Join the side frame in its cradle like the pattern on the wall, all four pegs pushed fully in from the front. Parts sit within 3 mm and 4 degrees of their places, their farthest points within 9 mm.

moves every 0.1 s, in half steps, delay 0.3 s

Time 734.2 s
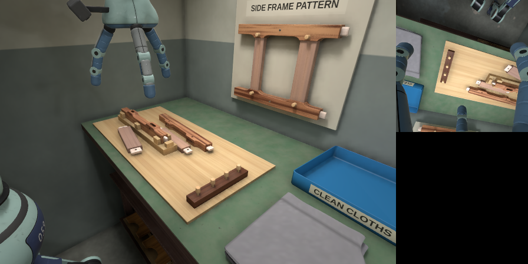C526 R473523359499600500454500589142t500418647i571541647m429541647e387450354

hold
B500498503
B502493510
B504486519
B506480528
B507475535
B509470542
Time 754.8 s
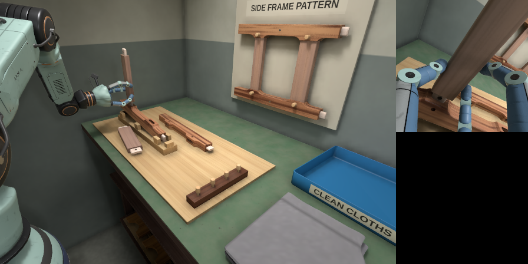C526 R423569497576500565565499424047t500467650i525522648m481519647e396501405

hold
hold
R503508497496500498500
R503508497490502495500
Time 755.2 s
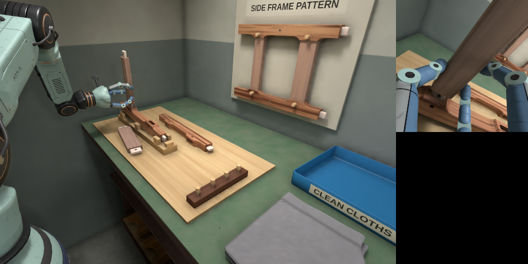C526 R423571495576504565565496424047t500466650i525522648m480518647e396500405

R504510499487502495500
R506512497489502497500
R504520496492502497500
R503526497
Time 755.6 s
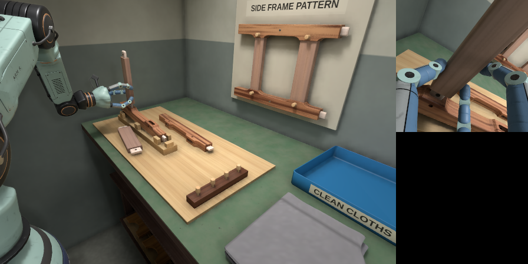C526 R423571495576504565565494424047t500466650i525523648m480517647e396500405

R503532500
R504536499
R504536499
R504536499
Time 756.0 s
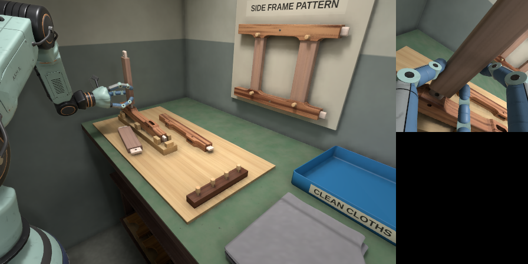C526 R423571495577505564564491424047t500466650i525523648m480517647e396500405

R504532499
R504528499
R501514499
hold
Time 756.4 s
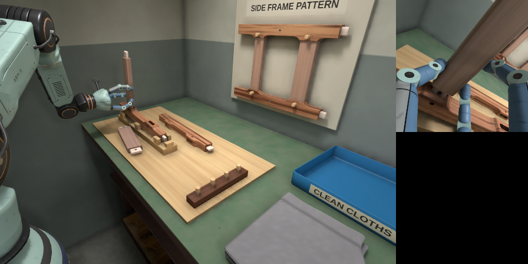C526 R423574495577504564564491424050t500466650i531524649m482517646e396503406

hold
R501502499
R501492499
R499490496
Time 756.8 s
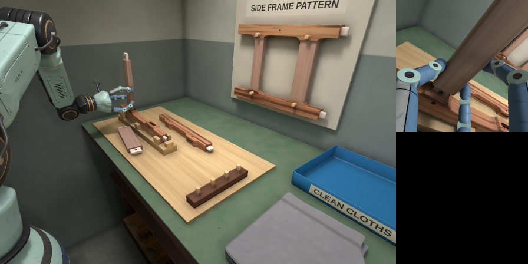C526 R423576495577505564564490424050t500466650i531523649m481517647e396504406

R496494496
R496500496
R499508499
R499510499
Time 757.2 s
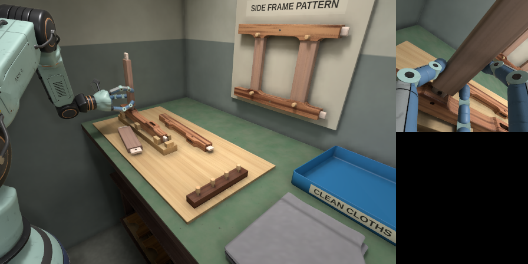C526 R423575494577506564564488424050t500466650i529524649m479517647e396502405

R499512499499500501500
R499514499
R499516499
R499516499
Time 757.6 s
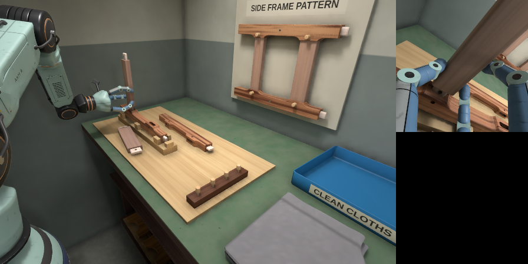C526 R423575494577506564564489424050t500466650i529524649m479517647e396503406

hold
hold
R500502500
R500492500
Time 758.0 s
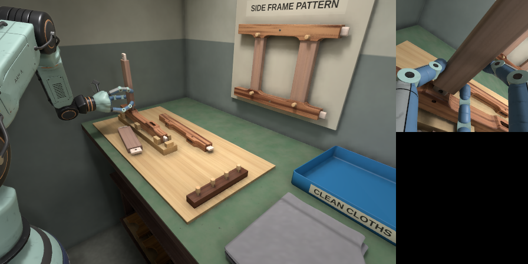C526 R423576494577505564564489424050t500466650i530524649m480518647e395503406

R506490503
R508492506
R507500504
R503508503
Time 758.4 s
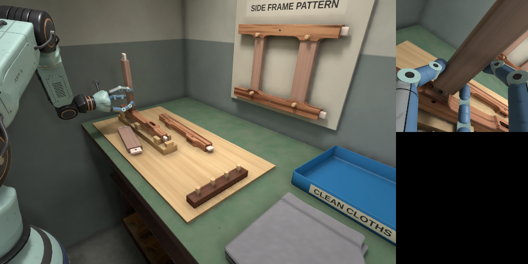C526 R423575494577506564564489424050t500466650i529524649m479517647e396502406

R501510501
R500512500
R500514500
R501516501
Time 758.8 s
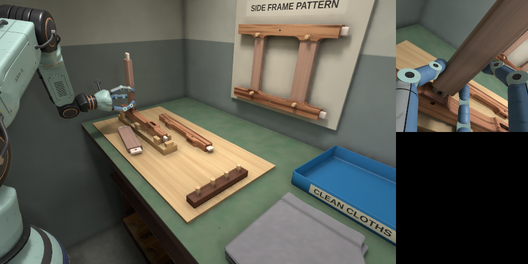C526 R424575495577507564564488424050t500466650i529524649m479517647e396502406

hold
R501514501
hold
hold
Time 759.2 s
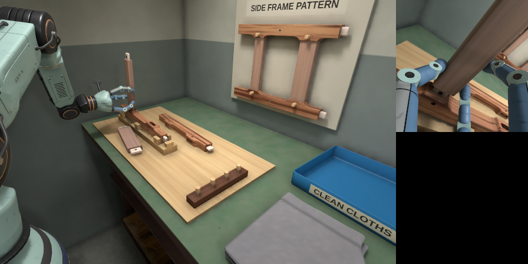C526 R424576495577506564564489424050t500466650i530524649m480518647e396503406

R501502499
R501490499
R494490494
R486492488
R489500491
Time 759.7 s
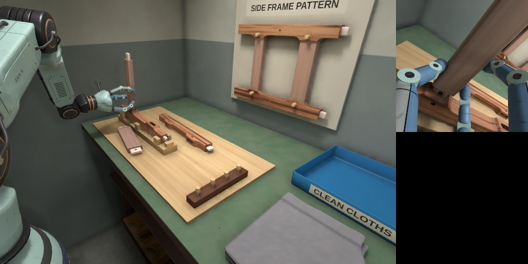C526 R424576495577507564564489424050t500466650i530524649m480517647e396503406

R494508497
R499512499
R499512499
R499514499
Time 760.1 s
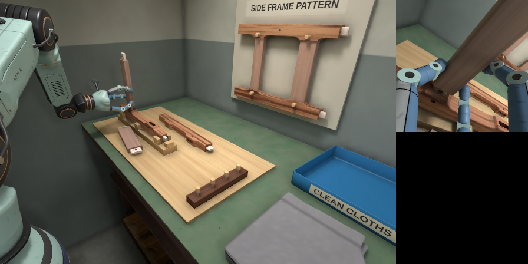C526 R423575494577507564564488424050t500466650i528524649m478517648e396501405

R499516499
R499516499
hold
hold
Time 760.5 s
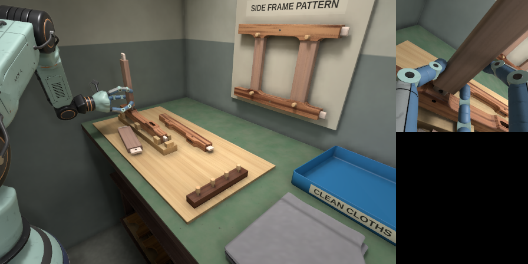C526 R423576494577505564564489424051t500466650i530524649m479518647e395503406

R497500497
R499490499
R510490507
R517492515
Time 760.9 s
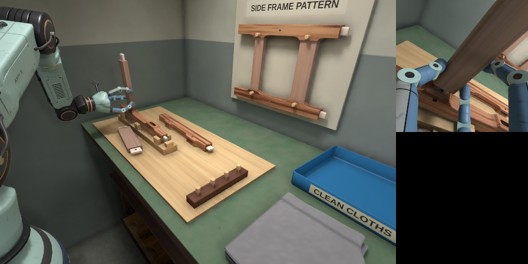C526 R423576494577505564564489424051t500466650i530524649m479518647e395503406

R514500512
R506508503
R501510501
R501512501
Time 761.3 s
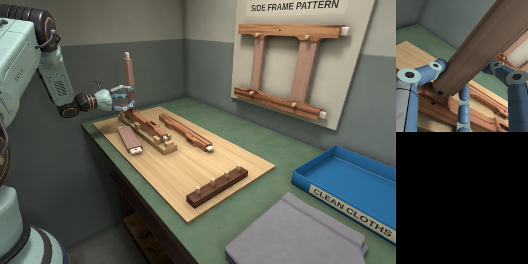C526 R425575495577507564564488424050t500466650i529524649m478517647e396502406

R501514501
R501516501
hold
R503514500
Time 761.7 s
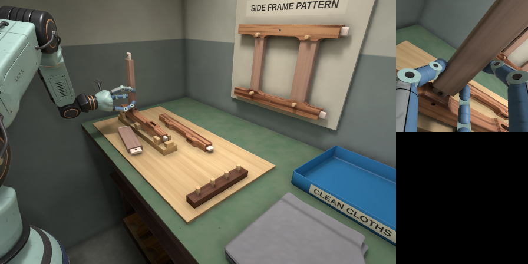C526 R425576496577506564564489424050t500466650i530524649m479517647e397503406

hold
hold
R504500502
R503490500
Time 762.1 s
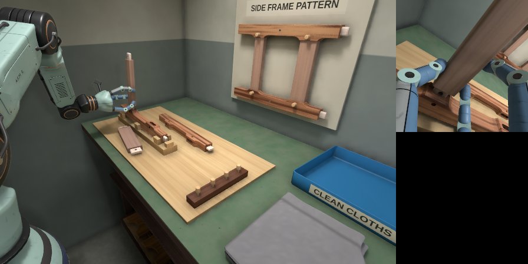C526 R425576495577506564564489424050t500466650i531524649m480518646e397503406

R502490493
R499492484
R497500489
R500508497
